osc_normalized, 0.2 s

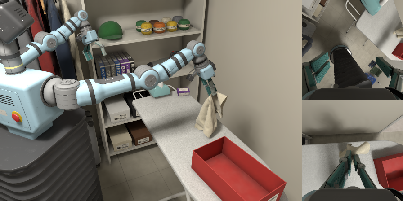R 478 -643 1108, 21 -36 -91, -76 -64 8, 7. L 520 17 1175, -8 -34 -94, -12 -93 35, 120. Camera -481 -766 1624, 78 36 -52, 40 -92 -3

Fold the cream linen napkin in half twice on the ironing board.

[-0.106, 0.114, -0.039, 0.079, -0.056, 0.029, 0.88, 0.000, 0.000, 0.000, 0.000, 0.000, 0.000, -1.00]
